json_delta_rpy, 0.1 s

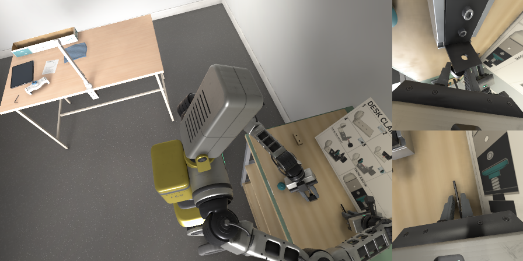R 571 -238 31, -2 44 -90, 100 3 0, 16. L 448 -144 73, 42 -58 -70, 86 2 51, 30. Base. Camera 42 -331 1106, 0 52 -86, 97 -20 -11

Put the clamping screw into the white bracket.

{"left": {"position": {"x": -0.1, "y": 2.1, "z": -0.1}, "grip": 0.00}}
